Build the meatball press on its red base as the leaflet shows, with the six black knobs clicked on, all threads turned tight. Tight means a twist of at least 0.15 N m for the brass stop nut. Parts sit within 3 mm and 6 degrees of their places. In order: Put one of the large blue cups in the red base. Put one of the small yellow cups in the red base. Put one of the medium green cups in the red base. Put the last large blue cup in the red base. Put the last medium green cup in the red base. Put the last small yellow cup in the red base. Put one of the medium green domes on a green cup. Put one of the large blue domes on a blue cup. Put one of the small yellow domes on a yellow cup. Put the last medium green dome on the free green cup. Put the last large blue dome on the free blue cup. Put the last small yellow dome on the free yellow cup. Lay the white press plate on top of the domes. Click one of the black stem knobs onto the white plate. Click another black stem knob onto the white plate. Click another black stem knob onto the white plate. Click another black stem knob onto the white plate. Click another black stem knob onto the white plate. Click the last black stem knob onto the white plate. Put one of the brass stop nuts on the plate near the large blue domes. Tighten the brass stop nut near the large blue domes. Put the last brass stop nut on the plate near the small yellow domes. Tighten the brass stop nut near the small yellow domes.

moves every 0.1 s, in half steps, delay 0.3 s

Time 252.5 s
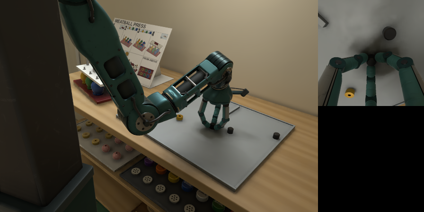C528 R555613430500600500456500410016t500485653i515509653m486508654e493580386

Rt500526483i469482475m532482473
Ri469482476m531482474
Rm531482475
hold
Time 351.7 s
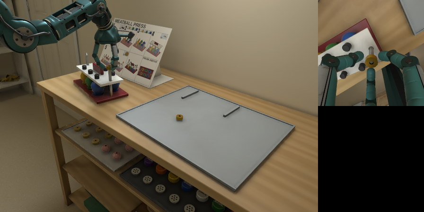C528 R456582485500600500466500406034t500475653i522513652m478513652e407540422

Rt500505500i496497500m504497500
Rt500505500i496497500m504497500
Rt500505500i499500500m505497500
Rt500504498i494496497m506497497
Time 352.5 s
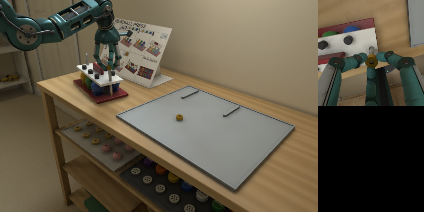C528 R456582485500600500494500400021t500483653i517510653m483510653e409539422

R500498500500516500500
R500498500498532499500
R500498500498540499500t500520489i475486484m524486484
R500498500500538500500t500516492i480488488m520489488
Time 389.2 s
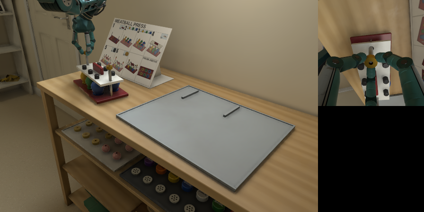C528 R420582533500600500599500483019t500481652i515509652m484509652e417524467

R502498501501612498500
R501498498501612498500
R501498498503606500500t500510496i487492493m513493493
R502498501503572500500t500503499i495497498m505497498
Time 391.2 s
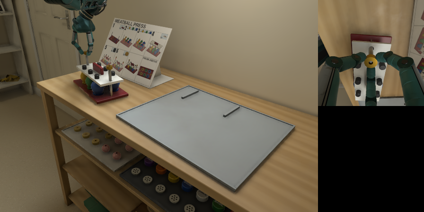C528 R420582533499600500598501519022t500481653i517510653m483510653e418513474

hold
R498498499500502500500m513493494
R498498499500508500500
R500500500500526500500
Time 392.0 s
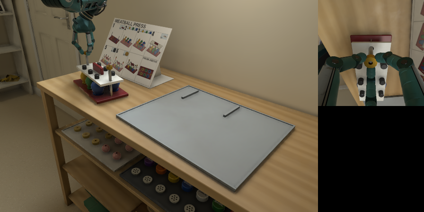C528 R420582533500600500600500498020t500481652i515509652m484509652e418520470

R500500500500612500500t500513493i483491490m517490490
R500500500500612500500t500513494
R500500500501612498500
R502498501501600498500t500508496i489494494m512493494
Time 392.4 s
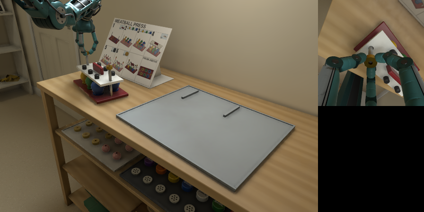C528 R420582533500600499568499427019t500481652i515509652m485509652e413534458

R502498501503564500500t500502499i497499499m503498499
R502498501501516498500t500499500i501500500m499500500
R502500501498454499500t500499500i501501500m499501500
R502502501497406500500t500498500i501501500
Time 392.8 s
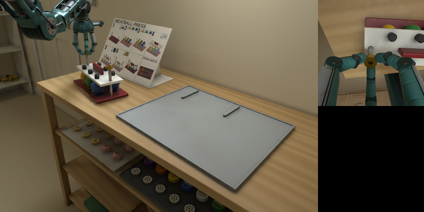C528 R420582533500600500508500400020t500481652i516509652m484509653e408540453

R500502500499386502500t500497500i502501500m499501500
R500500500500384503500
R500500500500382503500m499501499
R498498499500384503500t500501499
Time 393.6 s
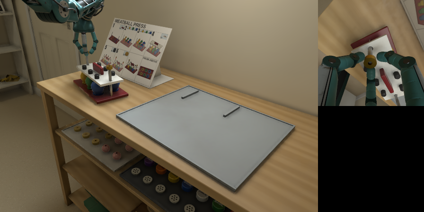C528 R420582533501600501599499486027t500478652i519511652m481511652e417523468

R498500499500494500500t500505500i496498500m504498500
R498498499500514500500t500502499i496498498m503499499
R500500500500550500500t500508496i490494494m509495495
R500502500500586500500t500512494i483490490m516491491
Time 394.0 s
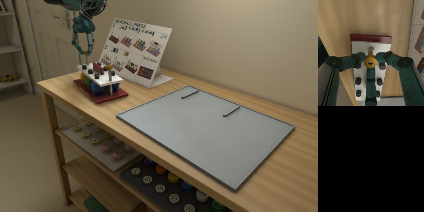C528 R420582533500600500598500518022t500480653i516509653m483510653e418514474

R500500500500606500500i485491491
R498498499500610500500t500513494i484491491m516491491
R500500500501612498500t500514493m517490490
R500500500501612498500
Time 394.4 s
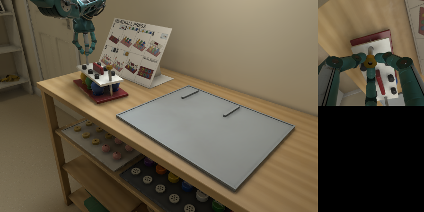C528 R420582533500600500594500465019t500481652i515508652m484509652e416527465

R500498500501612498500i484491491
R499498502502606501500t500511495i487492493m513492493
R499498502503574500500t500504499i495497498m505497498
R500498503501532498500t500499500i501500500m499500500
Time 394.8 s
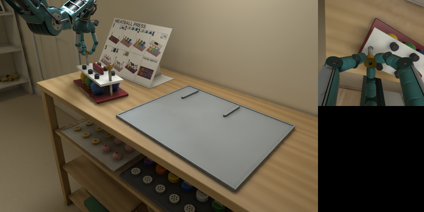C528 R420582533500600499539499408019t500481652i514508652m485509652e410538455

R500500503498472499500t500499500
R500502500497418500500t500498499i501501499m499501499
R500502500499390502500t500497499i501501499m499501499
R500500500500384503500t500497500
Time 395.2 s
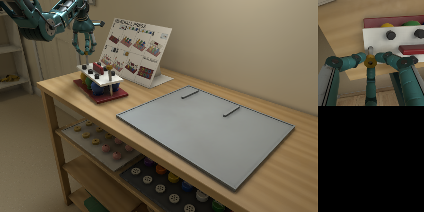C528 R420582533501600500515500401023t500480652i516509653m482510653e408539453

R500498500500384503500
R500498500500384500500t500501500
R500500500500388500500t500501500i502501500m499501500
R500500500499394502500t500500501i501500501m499500501
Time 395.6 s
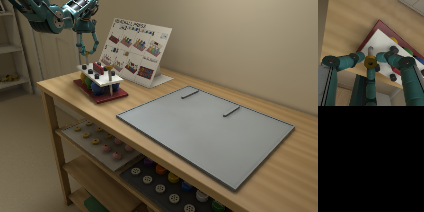C528 R420582533501600500582500443027t500477652i517510652m481511652e415532461

R500498500499422502500t500504501i497498501m503498501
R498496499500458503500
R497500497499484502500t500506500i496497500m505497500
Rt500502499i497498499m503498499
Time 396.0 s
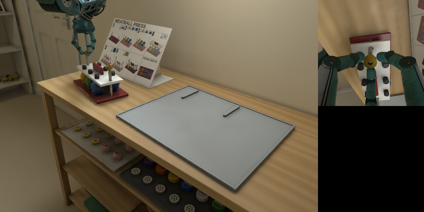C528 R420582533501600500599499512026t500478653i518510653m481511653e418516473

Rt500507496i490494494m509495495
Rt500512494i484491490m515491491
Rt500514493i481489489m517490490
R500498500500504500500i482490490
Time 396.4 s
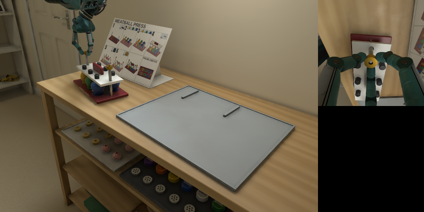C528 R420582533500600500598500519021t500481653i516509653m484509653e418513474

R498498499500510500500t500511495i486492492m513493493
R500498500500540500500t500509496i488493494m511494494
R500498500501576498500
R500498500501602498500
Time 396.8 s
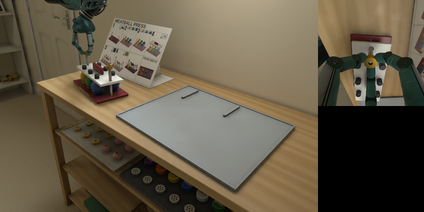C528 R420582533500600500599500516019t500482652i515509652m485509652e418514474

R500498500502610501500t500510495i487492493m512493493
R500500500502612501500t500512495i485491492m514492493
R500500500501612498500t500513494i484490490m515491491
R500498500501612498500t500514494i483490490m516491491
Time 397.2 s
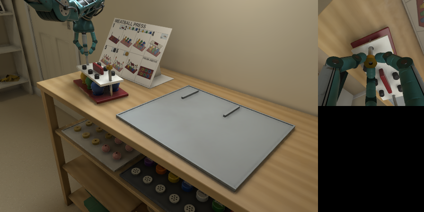C528 R420582533500600500588500452019t500481652i515509652m485509652e416530462

R500498500500610500500t500513494i484491491
R499498502500586500500t500506497i492495496m508496496
R499498502501548498500t500499500i500500501m500500501
R500498500501490498500i501500500m499501500
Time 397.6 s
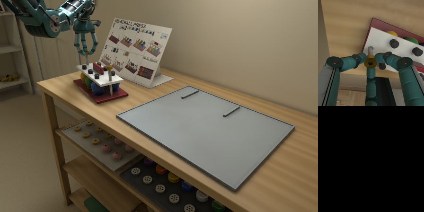C528 R420582533500600500526500403019t500481652i515509652m485509652e409539454

R500500500500430500500t500498500i501501499
R502502501499396502500t500498500i501501499m499501499
R500502500499386502500t500497500i502501500m498501500
R500500500499384502500i502501500m498501500
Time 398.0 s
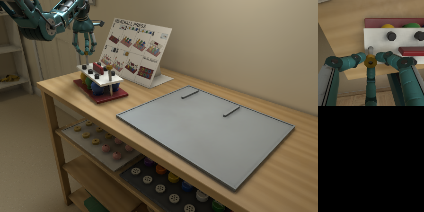C528 R420582533501600500527500404023t500479652i517510653m483510652e409539454

R500500500499382502500t500499500
R500498500499386502500i502501500m499501500
R500498500499392502500
R498498499500412503500t500505500i496498500m504498500
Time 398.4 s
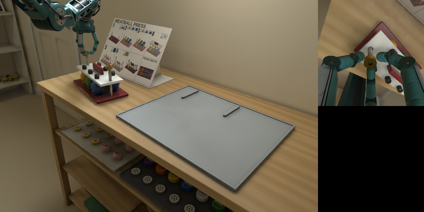C528 R420582533501600500590499456028t500477653i519511652m481511652e416529463

R498498499500446503500
Rt500505500m504498500
R498498499500502500500t500501500i499500500m501500500
R500500500500528500500t500506497i493496496m507496496
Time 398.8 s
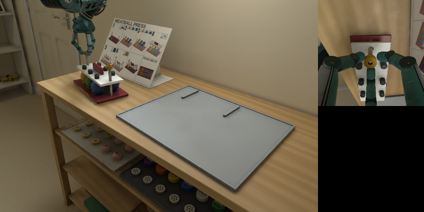C528 R420582533500600500599500516023t500480653i517510653m483510653e418514474

R501500498498566499500t500511494i486492492m514492492
R501500498500594500500t500513494i484491491m516491491
R500500500501608498500t500510495i488493494m512493494
R500498500501610498500t500512495i487492493m513492493
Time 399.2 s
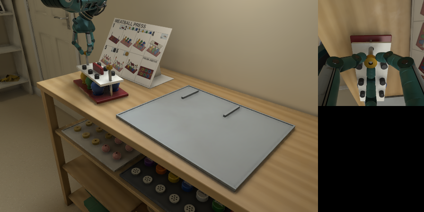C528 R420582533500600500600500496020t500481652i516509652m484509652e418520470

R500498500500612500500t500513494i486492492m515491492
R500500500500612500500t500514494i485491492m516491491
R500498500501612498500
R500498500503596500500t500508496i491495495m510494495
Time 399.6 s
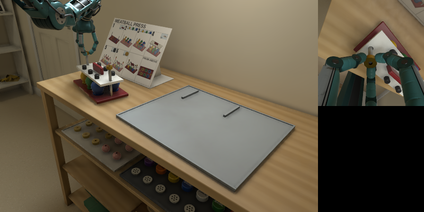C528 R420582533500600499567499426019t500481652i515509651m485509652e413534458

R499498502503560500500t500501499i498499499m502499499
R499498502500510500500t500499500i501500500m499500500
R500500500498448499500t500498500i501501500m499501500
R502502501498404499500t500498500i501501500m499501500
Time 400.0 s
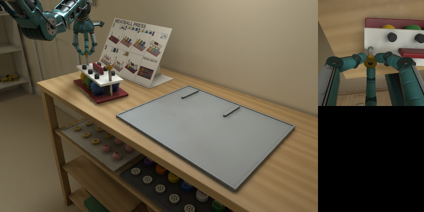C528 R420582533500600501508501400020t500481652i516509652m484509652e408540453

R500502500500386500500t500498500i501501500m498501500
R500500500499384502500
R500498500499384502500i501501499
R500498500500386503500i501501500m499501500
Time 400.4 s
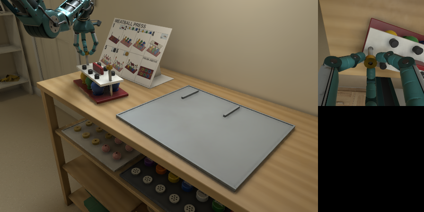C528 R420582533501600500559499419025t500478652i517510652m482511652e412536456

R500500500500390503500t500499500i502501500
R500500500499402502500t500503500i499499501m503498500
R498498499499436502500t500505500i497498501m504498500
R497498497499468502500m504498500
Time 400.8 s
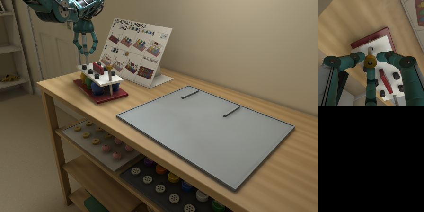C528 R420582533501600501599500488028t500477652i519511652m481511652e417523468

Rt500499500i495497500m504498500
Rt500504498i495497497m505497497
Rt500510495i488493493m511493493
Rt500511495i487493492m512493493
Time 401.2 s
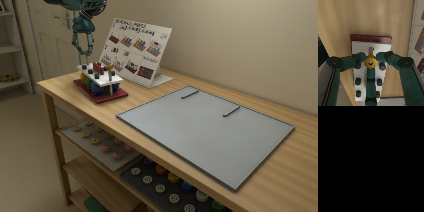C528 R420582533500600500598500519023t500480653i517510653m483510653e418513474

hold
R500498500500506500500t500509496
R500498500500520500500i488493494
R500498500500554500500
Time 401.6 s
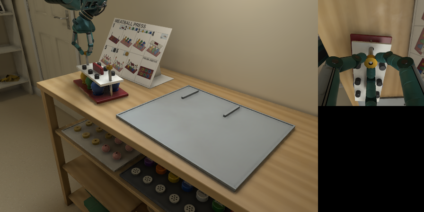C528 R420582533500600500598500519020t500481652i516509652m485509652e418513474

R500498500501588498500
R500498500501606498500
R500498500500612500500t500511495i486492492m514492492
R500498500500612500500t500513494i484491491m516491491
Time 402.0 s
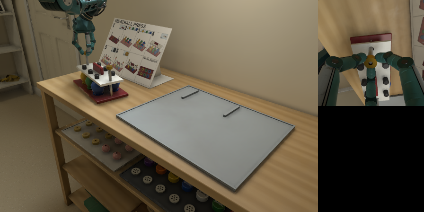C528 R420582533500600500599500483020t500481652i516509652m485509652e417523467

R500498500501612498500i483491491
R500498500501610498500
R500498500501604498500t500510496i488493494m512493494
R499498502503572500500t500503499i496498498m504498498
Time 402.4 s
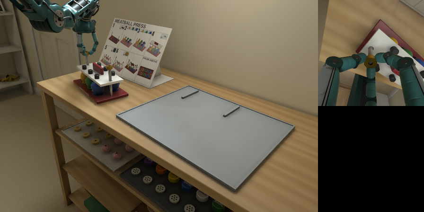C528 R420582533500600499555499416019t500482652i515509652m485509652e412536456

R500498500502528501500t500499500i501500500m499500500
R500500500500466500500t500498500i501500500
R500500500498414499500t500498500i501501500m499501500
R500502500498388499500t500498499i501501499m498501499
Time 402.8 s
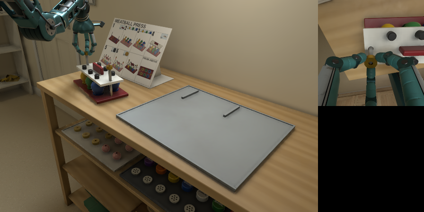C528 R420582533500600501507501400022t500481652i517510653m484509652e407540453

R503500500499384502500
R500500500499384502500
R500498500500384503500t500500501i502501500
R498498499500388503500t500499501m499501501
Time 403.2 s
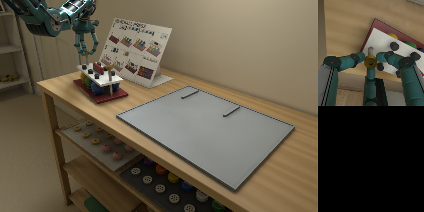C528 R420582533501600500570499429026t500478651i518510652m482511652e413534458

R500498500499396502500i500500501
R498500499499426502500t500504501i497498501m502499501
R498498499499462502500t500504500m503498500
R500500497500490500500t500505500i495497500m504498500
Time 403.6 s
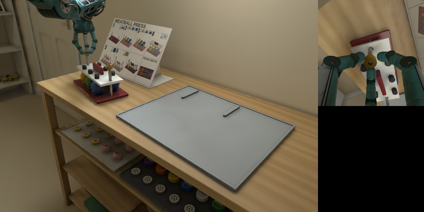C528 R420582533501600501600499501028t500477652i520511652m480511652e418519470

R501498498500508500500t500501500i499500500m504498500
R501500498500542500500t500503499i497498498m502499499
R500500500498580499500t500508496i490494494m508495495
R500502500500604500500t500513494i484491492m514492492
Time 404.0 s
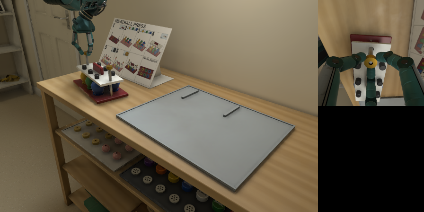C528 R420582533500600500599500516022t500480653i517510653m483510653e418515473

R500500500502610501500t500515493i483490491m516491491
R498498499500612500500
R498500499500612500500t500515493
R500500500501612498500m515491491
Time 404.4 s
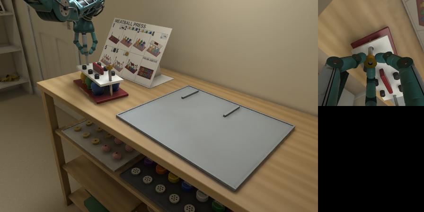C528 R420582533500600500587500451019t500481652i515508652m485509652e415530462

R500498500501612498500t500513494i486491492m514492492
R499498502501584498500t500506498i493496497m506496497
R499498502500542500500t500499500i501500500m499500500
R500500503500482500500
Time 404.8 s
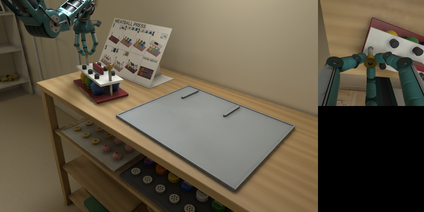C528 R420582533500600500524500403019t500481652i515508652m485509652e409539454

R502500501500426500500t500498500i501501500m499501500
R500502500500394500500t500498499i501501499m499501499
R500500500499386502500t500497499i502501499m498501499
R500500500499384502500t500498500
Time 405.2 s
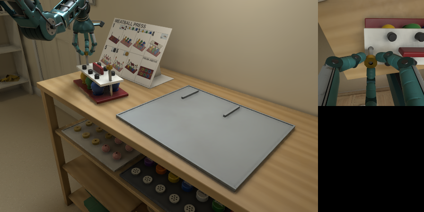C528 R420582533501600500529500404023t500479653i517510653m483510652e409539454

R500498500499384502500
R498500499500386503500i502501501m499500501
R500500500500390503500
R500498500499414502500t500505500i497498501m502499501
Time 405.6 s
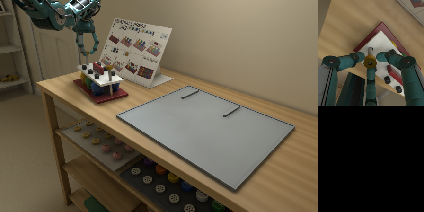C528 R420582533501600500590499457028t500477652i518511652m481511651e416529463

R498496499499450502500m503498500
R498498499500480500500t500505500i495497500m504498500
R500500497t500501500i496498500m504498500
Rt500501499i498499499m501500500
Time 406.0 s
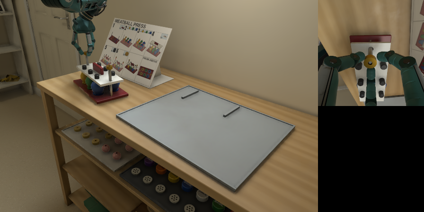C528 R420582533500600500599500517024t500480653i517510653m482510652e418514474

Rt500507497i492495496m506496497
Rt500512494i485491491m512493493
Rt500518492i477487486m520489488
Rt500523488i471483480m526485482
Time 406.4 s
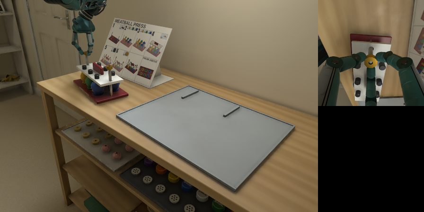C528 R420582533500600500598500519021t500481653i517510653m484509652e418514474

R501498498500514500500t500523488i471483480m526485482
R501498498500540500500t500520489i474485482m523487484
R501498498500560500500t500519490i476486484m522487486
R500498497500568500500t500521489i475485483m523487485
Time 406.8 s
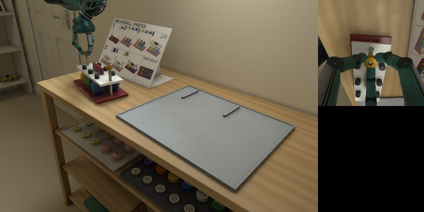C528 R420582533500600500599500515018t500482652i515509652m485509651e418515473

R498498499500568500500t500519490i476486484m521488486
R500498500500568500500t500521489i475485483m523487485
R500498500500568500500t500523487i472483480m526485482
R498498499501568498500t500522488i474484481m524486483
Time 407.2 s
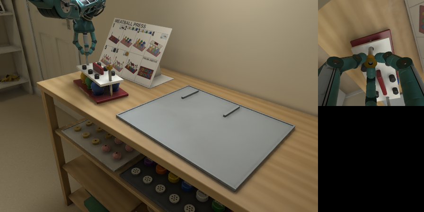C528 R420582533500600500595500470018t500482652i515509652m485509651e417526465

R500498500501566498500t500518491i478487486m520488488
R500498500500566500500i478487486
R500498500500568500500i478487486
R500498500501568498500i478487486m520488487
